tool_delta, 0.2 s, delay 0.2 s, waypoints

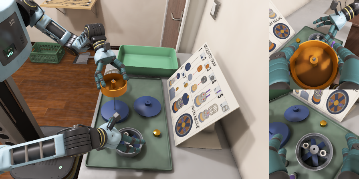R -8 571 376, 59 61 54, 68 0 -74, 112, tips 19 -73 127, 19 73 127, -19 73 127, -19 -73 127. L -65 462 545, 39 57 -72, -88 0 -48, 74, tips 19 49 134, 19 -41 136, -19 -61 131, -19 61 132. Base. Camera 673, 3 68 73, 100 -4 0

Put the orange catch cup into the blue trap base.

R501500500t500500500i500500500m500500500r500500500 L437500543500500500501t500500500i500500500m500520504r500480504 B500500500
